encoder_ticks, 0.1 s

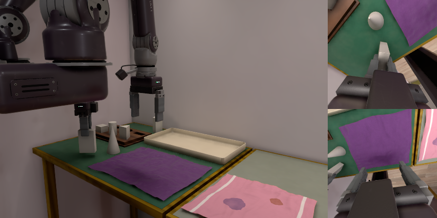R joints -15 20 33 118 0 9 15, 330 -118 194, 0 0 -100, 0 -100 0, 94. L joints -8 31 49 111 0 -11 -42, 285 159 99, -1 0 -100, -76 -65 1, 25. Torso joints 821. Base. Camera -225 -650 361, 76 63 -19, 64 -77 0
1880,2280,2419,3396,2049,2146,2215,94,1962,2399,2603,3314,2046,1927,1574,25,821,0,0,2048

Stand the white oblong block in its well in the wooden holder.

1880,2280,2419,3396,2048,2145,2215,94,1962,2309,2569,3385,2044,1982,1575,0,821,0,0,2048
